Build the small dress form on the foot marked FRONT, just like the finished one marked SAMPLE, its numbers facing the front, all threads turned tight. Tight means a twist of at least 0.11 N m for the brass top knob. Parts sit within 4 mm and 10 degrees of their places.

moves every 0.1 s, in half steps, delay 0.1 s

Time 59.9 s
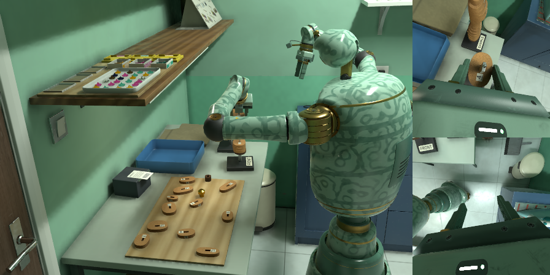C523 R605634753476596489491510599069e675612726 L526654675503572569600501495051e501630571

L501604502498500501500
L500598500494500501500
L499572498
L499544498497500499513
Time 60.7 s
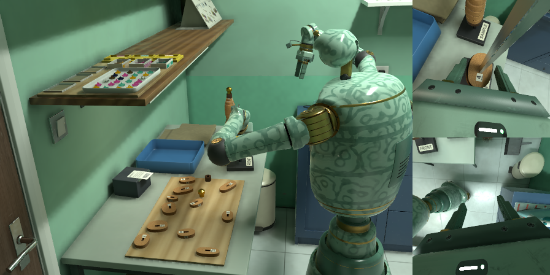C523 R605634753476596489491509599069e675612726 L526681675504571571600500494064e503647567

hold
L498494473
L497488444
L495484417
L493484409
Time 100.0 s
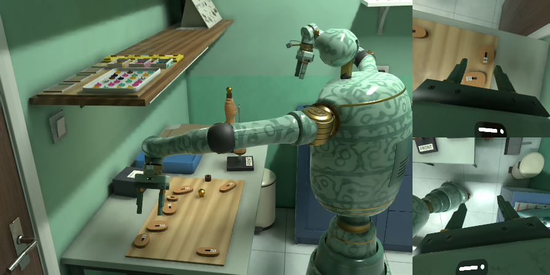C523 R605634753476596489491509599069e675612726 L440691542490587451402500520062e504621533

L479558464
L491552484
L498534497
L499514498
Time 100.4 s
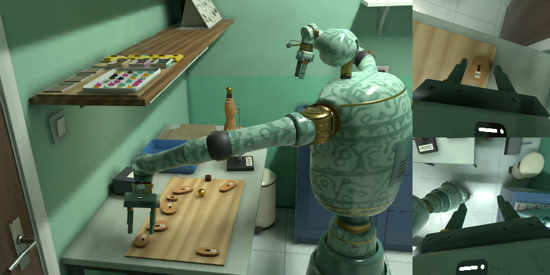C523 R605634753476596489491509599069e675612726 L434702534493587451401500514062e502629539

L500504500500500500500
hold
hold
hold
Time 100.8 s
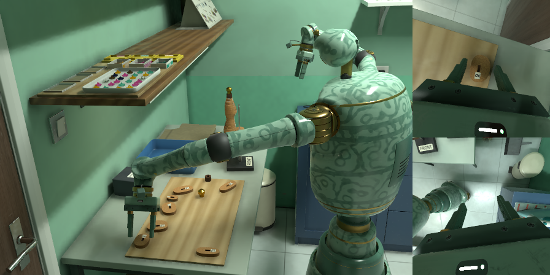C523 R605634753476596489491509599069e675612726 L434704534493587451401500514062e502631540

L502512499
L502526499500498500500
L502524499
L500514500500500500483
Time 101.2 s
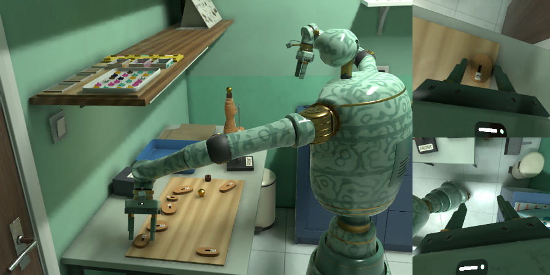C523 R605634753476596489491509599069e675612726 L434708534494587450401500513062e502632541

hold
hold
hold
hold
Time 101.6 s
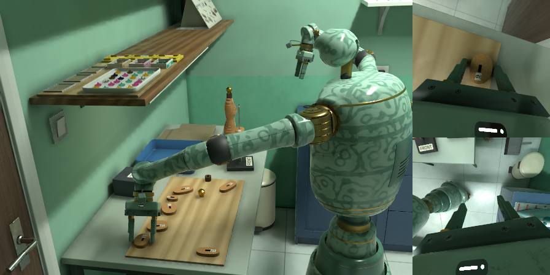C523 R605634753476596489491509599069e675612726 L434709534494587451401500513062e502634542

hold
hold
L502500499500500500495
L502496499
L502472499
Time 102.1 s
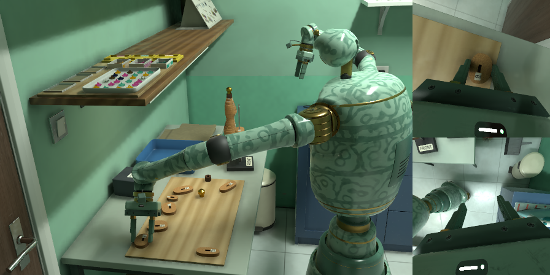C523 R605634753476596489491509599069e675612726 L434709534494587451401500513047e502634542

L501446502
L505424513503508501500
L510414529504518500500
L521418555508532498500
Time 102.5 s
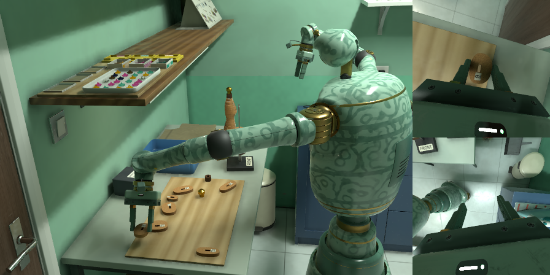C523 R605634753476596489491509599069e675612726 L435697536491587452402499517047e503627537

L531426581509548495500
L542434598509558495500
L549438608509562495500e513464471
L554444612508564493500
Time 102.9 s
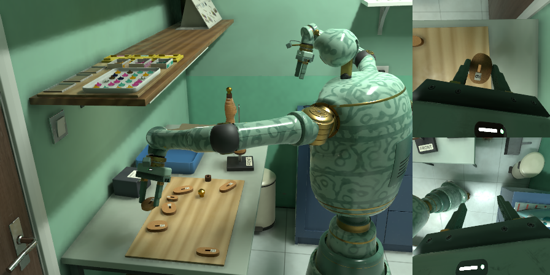C523 R605634753476596489491510599069e675612726 L442682553477590463414499550047e506618527

L557448613505566492500
L559450612503566494500
L560448611504566495500
L563448611504566495500
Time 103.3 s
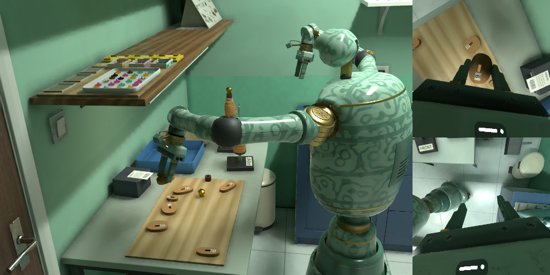C523 R605634753476596489491509599069e675612726 L454671576467592478446500584047e508612525

L567450609502566496500
L568452611501566497500e495464531
L569452610501566497500e493466536
L572450611499568498500e493466543
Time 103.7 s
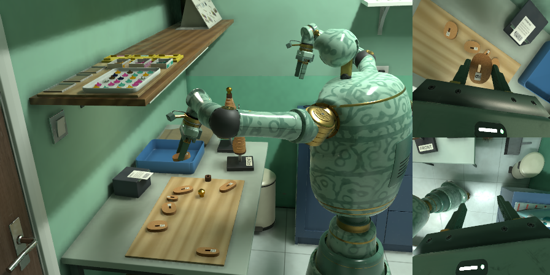C523 R605634753476596489491509599069e675612726 L467660598462592496490500599047e507607529

L574450610500568500500e494468545
L575450609503568501500
L574452607503566501500
L576452606503566501500
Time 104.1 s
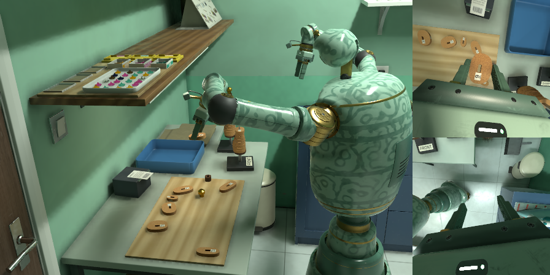C523 R605634753476596489491509599069e675612726 L483650620463592514537500593047e506600539

L580452608504568502500
L582454607505568504500
L581454606506566503500
L581454606508568502500
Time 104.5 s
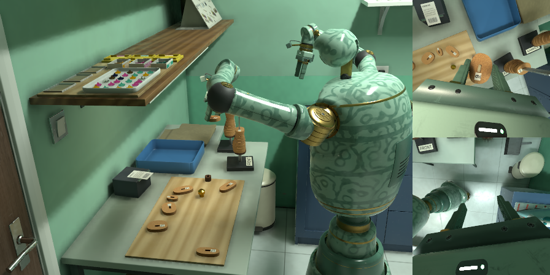C523 R605634753476596489491509599069e675612726 L499640642471591531576501566047e506595551

L582458605508568502500e507486570
L585464605508568502500e509490574
L586470603510566501500
L574484586509558499500
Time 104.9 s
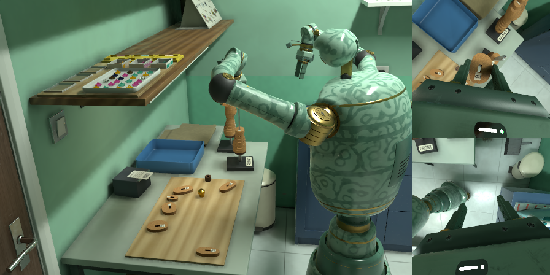C523 R605634753476596489491509599069e675612726 L516632663488589545597501524047e507591566

L558498568508546498500
L536516541505528497500
L518530519503514498500
L508528505
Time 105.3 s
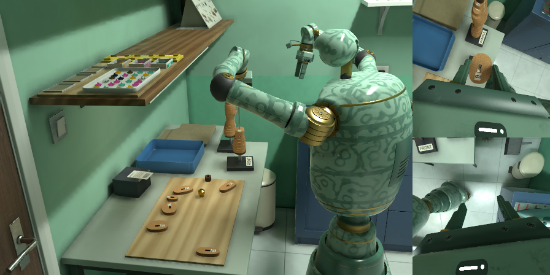C523 R605634753476596489491509599069e675612726 L526633675502587550600500496047e508594577

L503518501
L502510499
hold
hold
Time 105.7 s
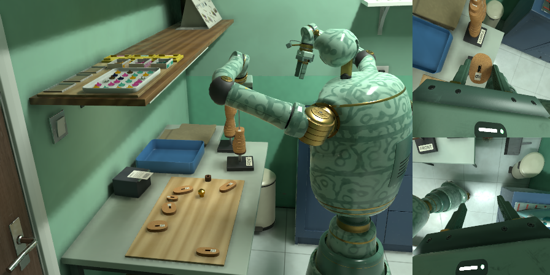C523 R605634753476596489491509599069e675612726 L527636675503586550600500495047e507597578

hold
L502502499
L503504498
L503512498
L503520498
L502526499
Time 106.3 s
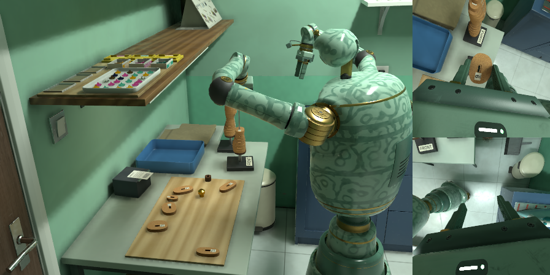C523 R605634753476596489491509599069e675612726 L527638675503586550600500495047e507597578

L502528499
L500530500507500500500
L500538500518500499500
L500552500534500499500
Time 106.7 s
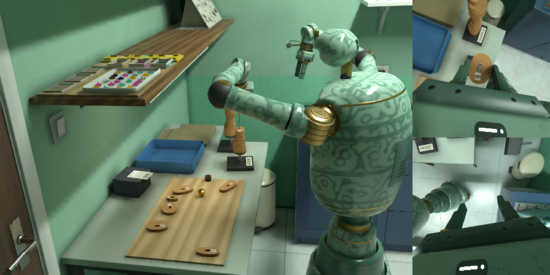C523 R605634753476596489491509599069e675612726 L527644675502586552600500495048e506600577

L499564498545500497500
L502574499533500497500
L502576499e492554486
L503560501e499528505
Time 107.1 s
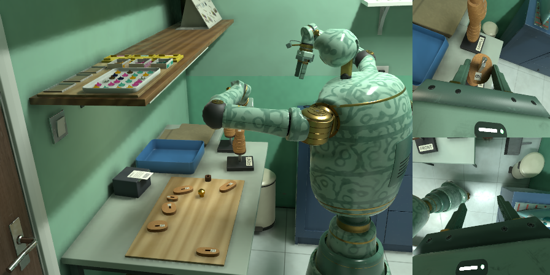C523 R605634753476596489491509599069e675612726 L526656675503570571600500495048e501615568

L500538500497500502513
L500520500
hold
hold
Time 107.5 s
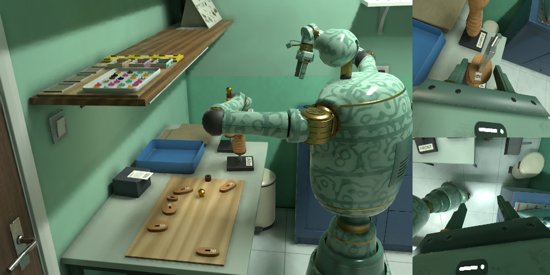C523 R605634753476596489491510599069e675612726 L526666675503570571600501495061e500620568

hold
hold
L500482479
L499464454
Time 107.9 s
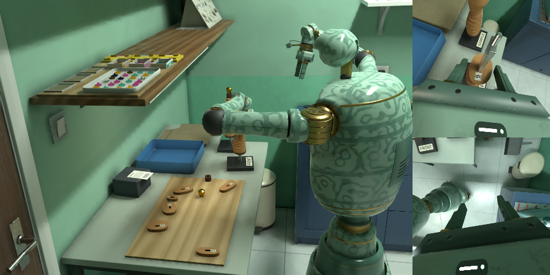C523 R605634753476596489491509599069e675612726 L527666675503571571600501495061e500620568

L493450432499496498500
L487450422497490499500
L470466418493474500500
L452486419487456498500
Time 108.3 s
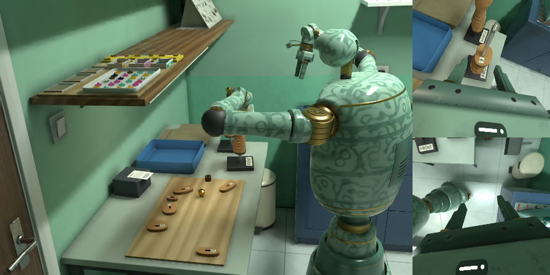C523 R605634753476596489491510599069e675612726 L524656661499571570600500501061e500615556

L430506413484438496500e510476450
L416518405481424495503
L410526402482416492500
L409530400486412492504
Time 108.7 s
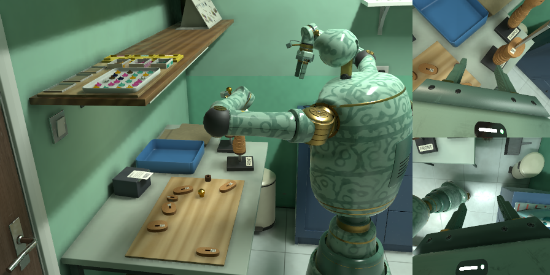C523 R605634753476596489491510599069e675612726 L509658642472579555589500545064e502611544

L406534400488410491500
L408534399490408492503e505498481
L411536399493408492500
L411536397496406493504
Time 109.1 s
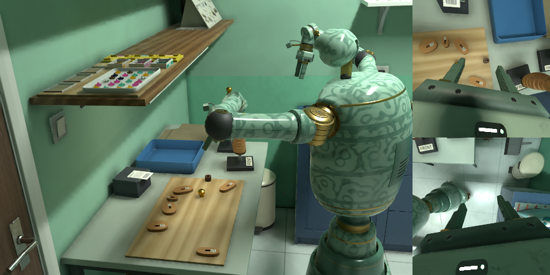C523 R605634753476596489491509599069e675612726 L491665622453585525545499590071e503612538

L415538395497406495500
L417538394497406495504
L418538393497406499500
L422540391498406501503
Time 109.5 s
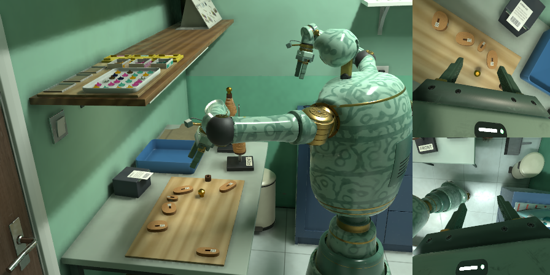C523 R605634753476596489491509599069e675612726 L473673601452587491480499598079e504615534

L426540390496406505500e498512504
L429540391492406507503e495508515
L433540391488408512500
L437542389482410513500
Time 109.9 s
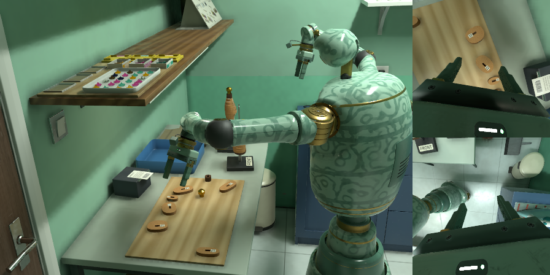C523 R605634753476596489491509599069e675612726 L458681579467586460423500564085e503617535

L446544392477418511500
L456550401473426509500
L469554423476444507500
L480556447481460504500
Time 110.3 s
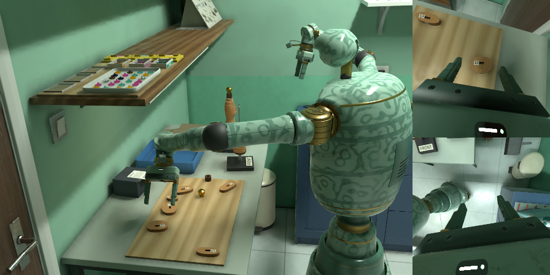C523 R605634753476596489491509599069e675612726 L447691558492575435401501513085e501624545

L492556470488480503500
L497554488
L501536497
L500516500501500502500
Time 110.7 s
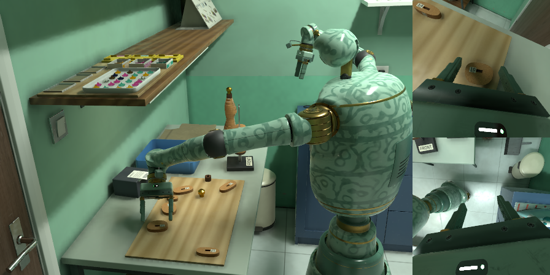C523 R605634753476596489491509599069e675612726 L445703553501571429400500499085e500634555

hold
hold
hold
L500512500
L500526500
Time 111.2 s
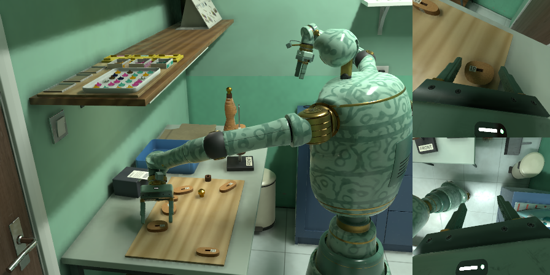C523 R605634753476596489491509599069e675612726 L445704553500571430400500499085e500635555

L500526500
L500514500500500500484
hold
L501500497
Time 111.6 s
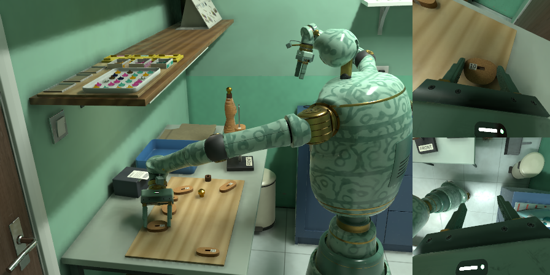C523 R605634753476596489491509599069e675612726 L445708553501571430400500499072e501639557

L501500497500500500495
L501496497
L500474500
L501448502
L506426510500504500500
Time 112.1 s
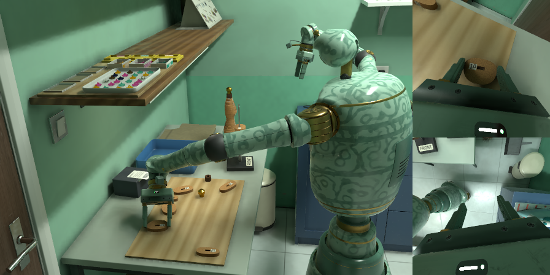C523 R605634753476596489491509599069e675612726 L445707553500571429400500499072e501637556

L512416525503506501500
L523420551506514499500
L534428577508520498500
L543434593511526498500
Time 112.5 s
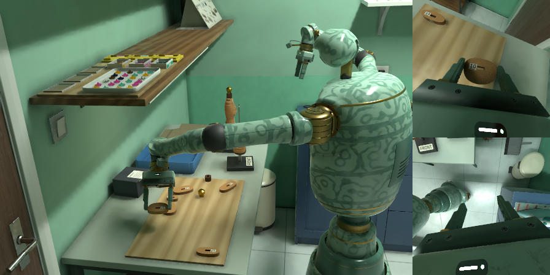C523 R605634753476596489491509599069e675612726 L447691558496573431400499505072e500625550

L550438601511530498500
L553442601510532497500e502450520
L556444604507534496500e503448533
L558444603505536497500
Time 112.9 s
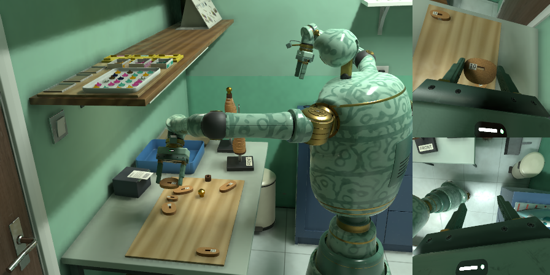C523 R605634753476596489491509599069e675612726 L457678578483577439404499526072e500615551

L560444602503538498500
L561444601501540497500
L563446600499542498500
L565446599500542500500
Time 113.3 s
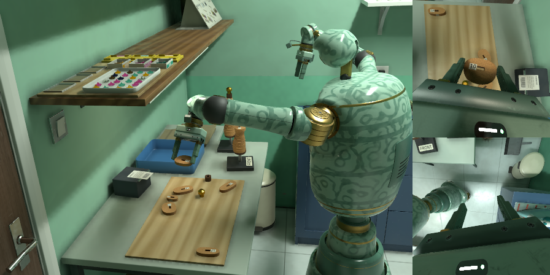C523 R605634753476596489491509599069e675612726 L470666599468579447414500552072e502605559

L567446598500540500500e524446560
L568446597500540500500
L570444596498542501500
L572446595499542503500
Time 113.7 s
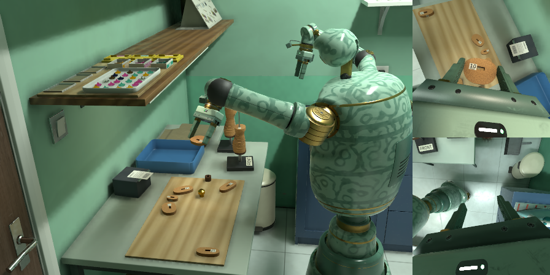C523 R605634753476596489491509599069e675611726 L483654620453578459433500575072e506595572

L569444594498540504500
L571446593498540504500
L574446594499540505500
L578446593499540505500
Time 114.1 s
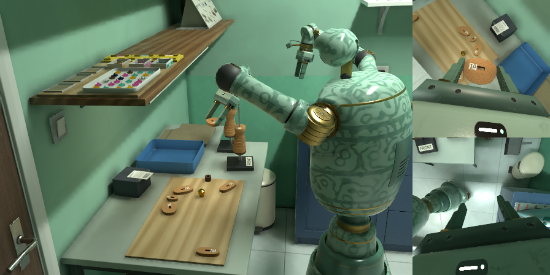C523 R605634753476596489491509599069e675612726 L498643639441576473458500591072e514587585

L577450592499540505500
L577456592500540507500
L575464588501538506500
L563478576501532506500
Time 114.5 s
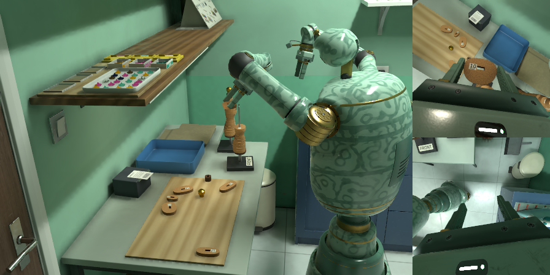C523 R605634753476596489491509599069e675612726 L515633659432573490486501599072e526581598

L549494559500524504500
L526516536501516502500
L509530516
L499528503
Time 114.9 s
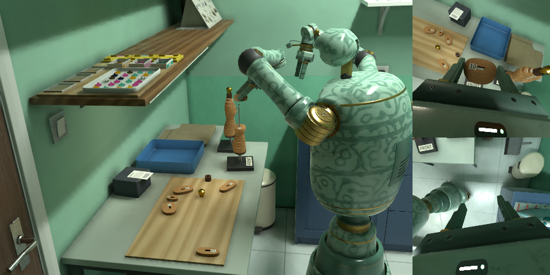C523 R605634753476596489491509599069e675612726 L525632672429571503505500600072e533581606

L498518501
L498508501
hold
L499502498
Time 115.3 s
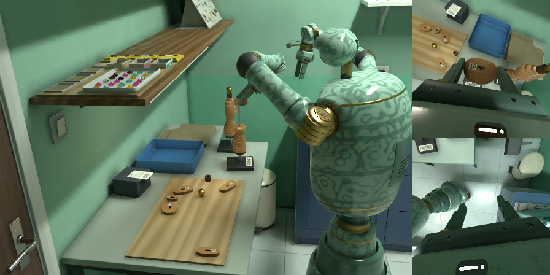C523 R605634753476596489491509599069e675612726 L525636673429571504505500600072e532584607

hold
hold
hold
L498500501
L497502502
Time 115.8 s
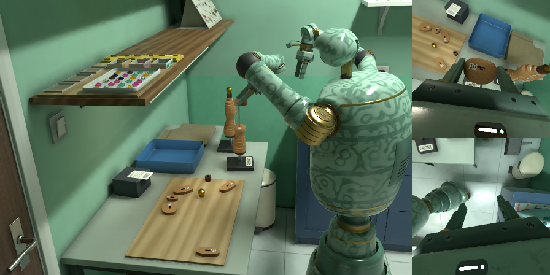C523 R605634753476596489491509599069e675612726 L525636673429571504505500600072e532584607

L497512499
L499520498
L502526499
L502530499
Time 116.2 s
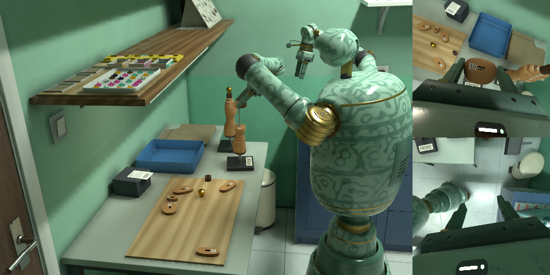C523 R605634753476596489491509599069e675612726 L524639673429571504505500600072e531585608

L502540499
L500552500e485538511
L500574500e487548517
L500588500e496542521
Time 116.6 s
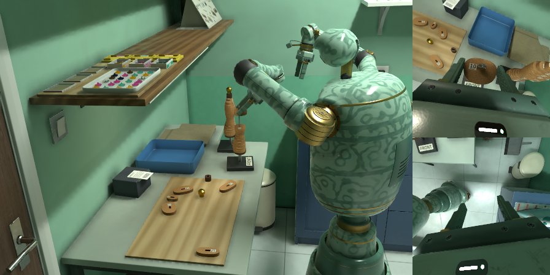C523 R605634753476596489491509599069e675612726 L524649673429571504505500600072e529591610

L500572500
L501546497500502500513
L501520497
L500506500
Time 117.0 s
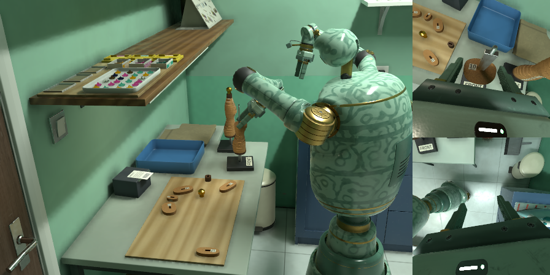C523 R605634753476596489491509599069e675612726 L524663673429571504506500600085e528598613

hold
hold
hold
L521482497
L544464495
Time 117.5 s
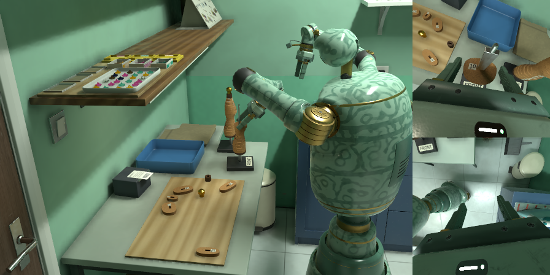C523 R605634753476596489491509599069e675612726 L524663673429571504506500600085e528598613

L562450491500498500500
L564450483500496500500
L546464459502490499500
L521482432501482497500
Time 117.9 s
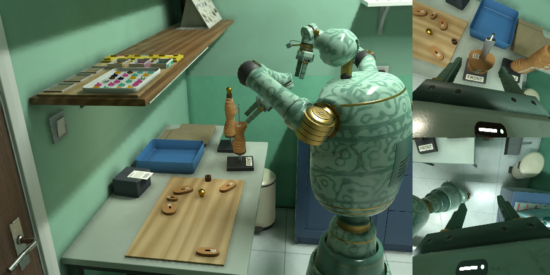C523 R605634753476596489491510599069e675612726 L535654671429571503505500600085e534592614

L493498405500470496500
L470508385499460494497
L447518383500452493500
L430526388500448493497
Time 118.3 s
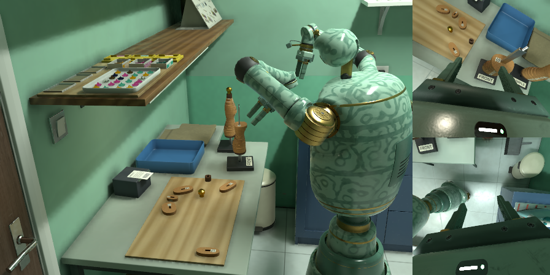C523 R605634753476596489491510599069e675612726 L535653654432573491486499599082e528588607

L415534399500446493500
L409538408501446495500
L404542415503444494500
L402544421503444494495
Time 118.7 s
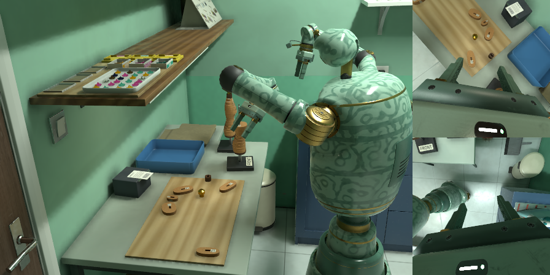C523 R605634753476596489491510599069e675612726 L519659633443576468451499587079e515593592

L402544423504446495500
L402544423503446498497
L400546424503446498500
L401548426505446497500
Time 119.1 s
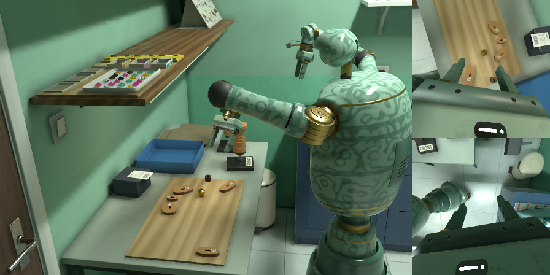C523 R605634753476596489491509599069e675612726 L499668617463579452421500561071e505601577

L403546425506446499500
L403546425507448500496
L405548426507450500500
L407552425507450500500
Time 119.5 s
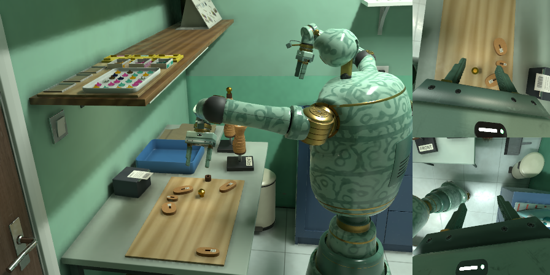C523 R605634753476596489491509599069e675612726 L478678602485582445403500526067e501610565

L412556424507450500500
L416558429508454502500
L434562443508464502500
L456564461506476503500
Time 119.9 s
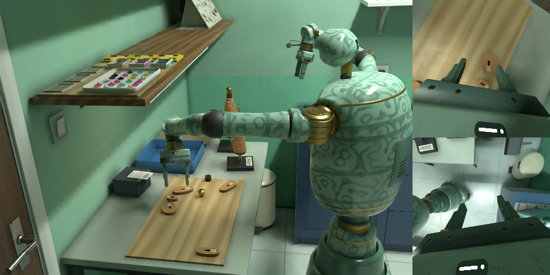C523 R605634753476596489491509599069e675612726 L460689587506585448400501490067e500621562

L476562479502488503500
L489554493
L498534501
L501514502
